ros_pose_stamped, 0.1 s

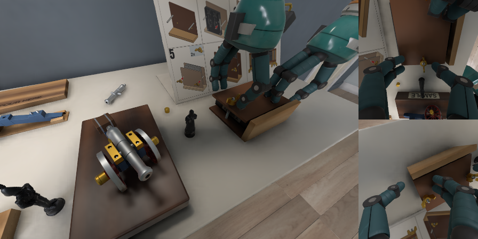R 490 -153 52, -12 27 -96, -42 86 29, 57, tips 0 -37 145, 12 37 146, -12 37 146. L 440 -24 74, 0 0 -100, -80 -60 0, 56, tips 0 37 145, 12 -36 147, -12 -36 147. Base. Head 15 45. Camera 185 21 226, 68 18 -71, 26 -97 0
right_pose: {position: {x: 0.4902, y: -0.1529, z: 0.0523}, orientation: {x: 0.220, y: -0.964, z: -0.145, w: 0.030}}
right_gripper: {position: 0.0571}
right_thumb: {thumb_x: 0.0000, thumb_y: -0.0368, thumb_z: 0.1451}
right_index: {index_x: 0.0115, index_y: 0.0373, index_z: 0.1462}
right_middle: {middle_x: -0.0115, middle_y: 0.0374, middle_z: 0.1464}
left_pose: {position: {x: 0.4397, y: -0.0239, z: 0.0737}, orientation: {x: -0.895, y: 0.445, z: -0.001, w: 0.002}}
left_gripper: {position: 0.0556}
left_thumb: {thumb_x: 0.0000, thumb_y: 0.0366, thumb_z: 0.1452}
left_index: {index_x: 0.0115, index_y: -0.0359, index_z: 0.1470}
left_middle: {middle_x: -0.0115, middle_y: -0.0362, middle_z: 0.1465}
base: {forward: 0.0000, left: 0.0000, turn_left: 0.000}
head: {pan: 0.263, tilt: 0.787}

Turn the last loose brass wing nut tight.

right_pose: {position: {x: 0.4896, y: -0.1523, z: 0.0385}, orientation: {x: 0.217, y: -0.967, z: -0.129, w: 0.030}}
right_gripper: {position: 0.0546}
right_thumb: {thumb_x: 0.0000, thumb_y: -0.0371, thumb_z: 0.1451}
right_index: {index_x: 0.0115, index_y: 0.0345, index_z: 0.1476}
right_middle: {middle_x: -0.0115, middle_y: 0.0341, middle_z: 0.1479}
left_pose: {position: {x: 0.4448, y: -0.0102, z: 0.0753}, orientation: {x: -0.896, y: 0.445, z: -0.002, w: 0.002}}
left_gripper: {position: 0.0560}
left_thumb: {thumb_x: 0.0000, thumb_y: 0.0369, thumb_z: 0.1452}
left_index: {index_x: 0.0115, index_y: -0.0358, index_z: 0.1471}
left_middle: {middle_x: -0.0115, middle_y: -0.0371, middle_z: 0.1462}
base: {forward: -0.0001, left: 0.0001, turn_left: 0.000}
head: {pan: 0.265, tilt: 0.785}
